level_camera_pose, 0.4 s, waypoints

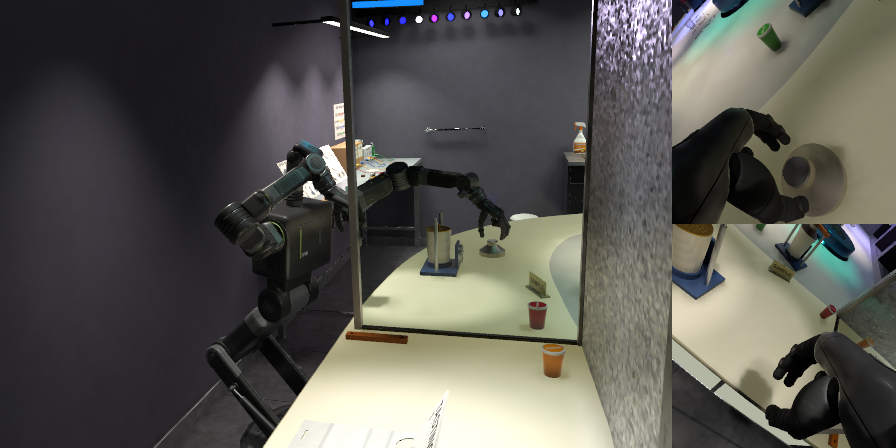R 18 440 1795, 0 100 0, 97 0 -22, 28, tips 15 25 125, 24 68 126, 6 68 125, -10 40 66, -21 40 59. L 561 588 2174, 0 100 0, -83 0 56, 62, tips 15 -8 125, 23 -85 126, 6 -85 125, -10 -40 66, -22 -39 60. Base. Camera 663, -1 23 97, 100 5 0
R504610699500600500597500478028t500500500i500500500m500500500r500500500l500500500 L640647793500600500417500556062t500500500i500500500m500500500r500500500l500500500 B500500500

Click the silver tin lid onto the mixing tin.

L640652793500600500417500555062t500501500
